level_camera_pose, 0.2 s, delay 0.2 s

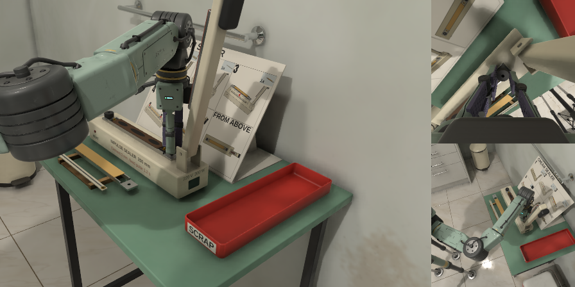R -79 377 756, 0 100 0, -2 0 -100, 23. Base. Camera 477, 2 44 90, 100 -5 0
R480594439500600500498500400023 B500500500

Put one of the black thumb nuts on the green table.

R480594439500600500577500436000
